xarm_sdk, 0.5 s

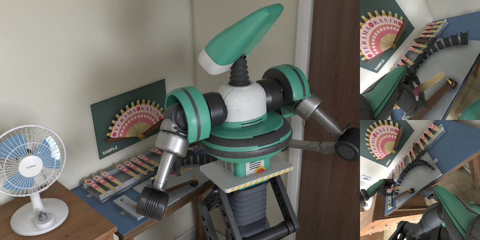R 180 -85 108, -17 96 -23, 85 2 -52, 96, tips 15 -12 123, 21 106 124, 4 106 125, -13 107 122, -28 104 102. L 301 135 78, -2 -1 -100, -99 12 1, 9, tips 18 -29 107, 18 -63 108, 7 -43 69, -10 -41 62, -21 -40 55. Base. Camera -1054 721 1015, 82 -38 -42, -44 -90 -6
right.set_servo_cartesian([180.2, -84.8, 107.8, -113.8, -55.0, 29.8])
right.set_gripper_position(850)
right.move_thumb(14.9, -12.1, 123.1)
right.move_index(21.1, 105.7, 124.2)
right.move_middle(3.9, 106.4, 125.3)
right.move_ring(-12.5, 106.7, 121.6)
right.move_little(-28.2, 104.4, 102.2)
left.set_servo_cartesian([301.4, 134.5, 78.0, 179.2, -0.6, -96.7])
left.set_gripper_position(81)
left.move_thumb(17.7, -28.8, 106.7)
left.move_index(17.8, -62.5, 108.1)
left.move_middle(6.7, -43.3, 68.5)
left.move_ring(-9.6, -40.8, 61.5)
left.move_little(-21.5, -40.2, 55.4)
base.move(0.0, 0.0, 0.0)

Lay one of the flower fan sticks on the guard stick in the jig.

right.set_servo_cartesian([180.5, -84.6, 107.8, -114.0, -54.9, 30.0])
right.move_index(21.1, 105.6, 124.2)
right.move_ring(-12.6, 106.7, 121.6)
left.set_servo_cartesian([295.6, 129.0, 73.6, 179.2, -0.6, -95.2])
left.set_gripper_position(54)
left.move_thumb(17.6, -29.4, 105.9)
left.move_index(18.3, -59.1, 106.7)
left.move_middle(6.7, -43.3, 69.0)
left.move_ring(-9.6, -40.5, 61.6)
left.move_little(-21.2, -39.6, 55.7)
